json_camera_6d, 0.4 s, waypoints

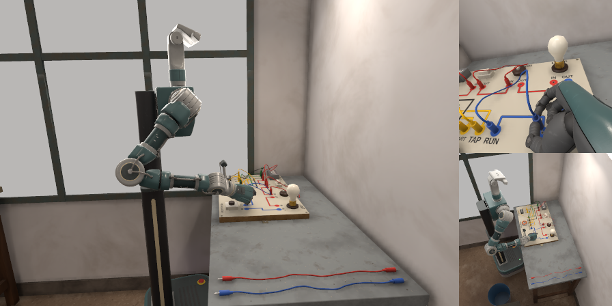R 73 200 1206, 11 47 87, 99 0 -12, 1, tips 17 35 106, 19 56 108, 7 45 62, -10 44 55, -22 43 50. Base. Camera 1323, -2 -98 -22
{"arm": {"position": [0.073, 0.200, 1.206], "rotation": [0.055, -0.881, 0.469, 0.993, -0.002, -0.122], "gripper": 0.001, "thumb": [0.017, 0.035, 0.106], "index": [0.019, 0.056, 0.108], "middle": [0.007, 0.045, 0.062], "ring": [-0.010, 0.044, 0.055], "little": [-0.022, 0.043, 0.050]}, "base": [0.000, 0.000, 0.000]}

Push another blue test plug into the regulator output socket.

{"arm": {"position": [0.075, 0.200, 1.206], "rotation": [0.055, -0.881, 0.469, 0.993, -0.003, -0.122], "gripper": 0.001, "thumb": [0.018, 0.044, 0.102], "index": [0.021, 0.047, 0.102], "middle": [0.007, 0.045, 0.062], "ring": [-0.010, 0.044, 0.055], "little": [-0.022, 0.042, 0.051]}, "base": [0.000, 0.000, 0.000]}
